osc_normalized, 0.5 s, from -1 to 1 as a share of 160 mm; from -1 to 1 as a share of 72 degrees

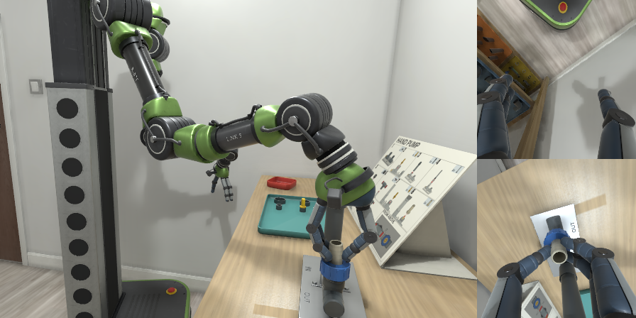R 530 -634 869, 0 0 -100, -85 53 0, 11, tips 0 -14 144, 12 15 146, -12 14 146. L 379 251 688, 0 0 -100, -50 87 0, 126, tips 0 75 145, 12 -74 147, -12 -74 147. Camera 306 -1046 1103, 12 98 -18, 99 -11 3

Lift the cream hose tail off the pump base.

[-0.002, 0.005, 0.129, 0.000, 0.000, 0.000, 1.00, 0.000, 0.000, 0.000, 0.000, 0.000, 0.000, 0.000, 0.000, 0.000, 0.000, 0.000, 0.000, 0.000, 0.000, 0.000, -1.00, 0.000, 0.000, 0.000, 0.000, 0.000, 0.000, 0.000, 0.000, 0.000]
